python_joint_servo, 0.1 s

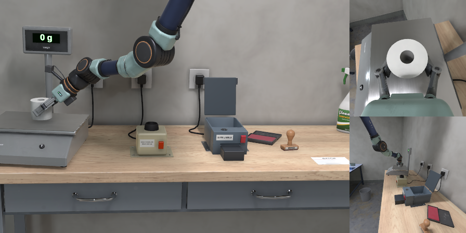R joints -44 24 54 38 -39 128, 384 495 143, 21 73 -65, 96 -27 1, 71. Torso joints 539. Base. Camera -1479 240 610, 96 -11 -25, -11 -99 3
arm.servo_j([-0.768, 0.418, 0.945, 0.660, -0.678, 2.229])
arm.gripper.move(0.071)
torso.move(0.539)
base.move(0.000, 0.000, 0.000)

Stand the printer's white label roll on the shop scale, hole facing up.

arm.servo_j([-0.768, 0.431, 0.892, 0.692, -0.646, 2.188])
arm.gripper.move(0.059)
